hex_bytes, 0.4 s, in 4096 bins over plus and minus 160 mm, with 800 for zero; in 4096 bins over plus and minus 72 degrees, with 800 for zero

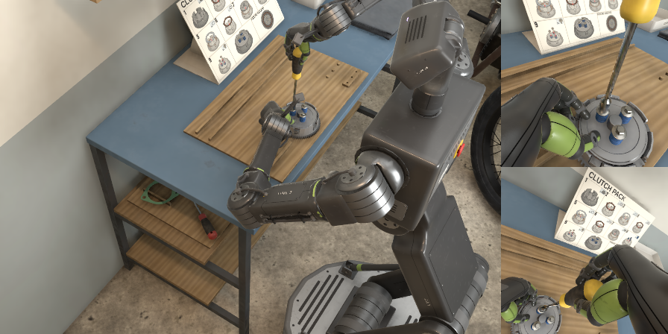R 142 1159 1327, -2 100 1, -61 -2 80, 20, tips 11 31 124, 22 62 125, 4 70 128, -14 61 123, -28 58 109. L 130 1378 1306, 52 76 40, 60 1 -80, 10, tips 19 -29 124, 17 -63 125, 7 -44 73, -10 -41 65, -21 -39 59. Base. Camera 1434, 1 78 63, 100 -1 0

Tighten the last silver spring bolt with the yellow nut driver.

7FA8047FD800802811F4680680F8007FA80B80C8008008007FB7EE8018008008008008017FF800800800DF1800800800800800800800800800800800800800800800800800800
